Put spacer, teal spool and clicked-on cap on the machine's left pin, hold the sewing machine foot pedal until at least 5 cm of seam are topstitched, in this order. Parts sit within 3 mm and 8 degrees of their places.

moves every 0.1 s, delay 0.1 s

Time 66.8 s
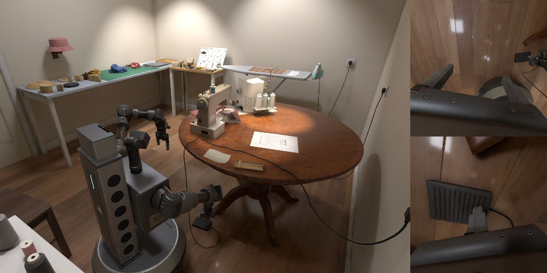C527 R508854574501600499600499502000e517743531 L419730654500600500572500431110e362651633

hold
hold
hold
hold
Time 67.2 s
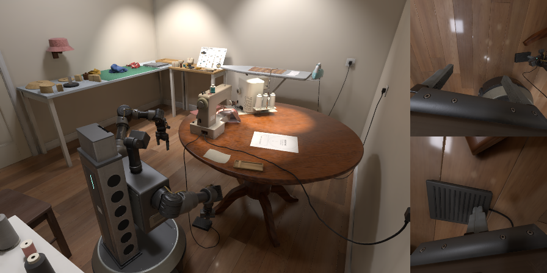C527 R508854574501600499600499502000e517743531 L419730654500600500572500431110e362651633

hold
hold
hold
hold
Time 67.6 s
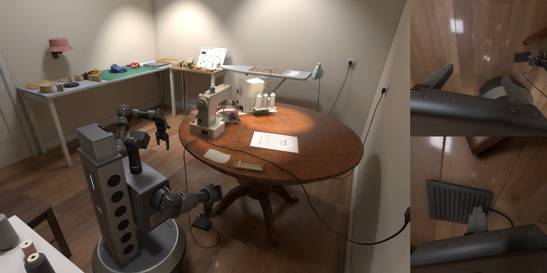C527 R508854574501600499600499502000e517743531 L419730654500600500572500431110e362651633

hold
hold
hold
hold
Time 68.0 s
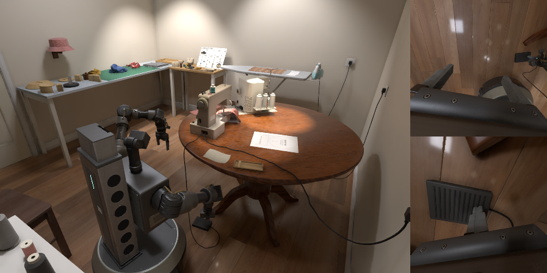C527 R508854574501600499600499502000e517743531 L419730654500600500572500431110e362651633

hold
hold
hold
hold
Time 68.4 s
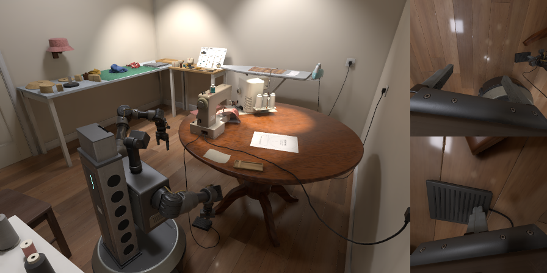C527 R508854574501600499600499502000e517743531 L419730654500600500572500431110e362651633

hold
hold
hold
hold
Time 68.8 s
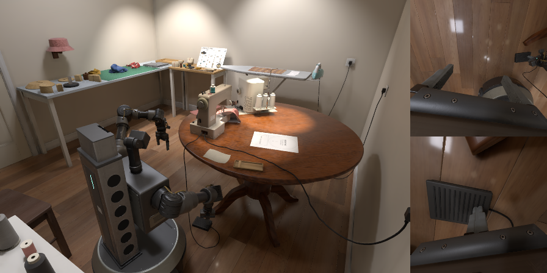C527 R508854574501600499600499502000e517743531 L419730654500600500572500431110e362651633

hold
hold
hold
hold
